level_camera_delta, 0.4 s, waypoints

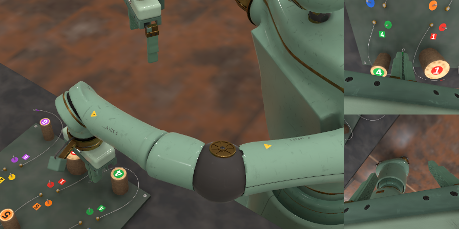R -59 673 835, 0 100 0, -36 0 93, 110. L -158 847 604, 1 100 1, -68 0 73, 1. Camera 898, 0 74 68, 100 0 0

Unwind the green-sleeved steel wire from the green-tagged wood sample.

R500500500500500500500 L552497544500528501499
